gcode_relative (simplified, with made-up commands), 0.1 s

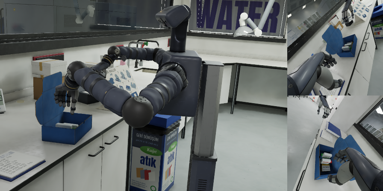R 463 -237 252, 10 15 -98, 57 80 18, 54, tips 15 12 125, 21 81 126, 4 81 125, -12 81 122, -27 84 110. L 470 231 253, 10 -15 -98, -56 81 -18, 54, tips 15 -12 124, 21 -81 126, 4 -82 126, -12 -82 122, -28 -84 109. Base. Camera 90 1466 622, 7 -97 -23, -99 -8 6

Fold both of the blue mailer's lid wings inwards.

T1 G91 G1 X0.0 Y0.0 Z0.0 A0.0 B0.0 C0.0 S53.7
M100 (base) 0.0 0.0 -1.2
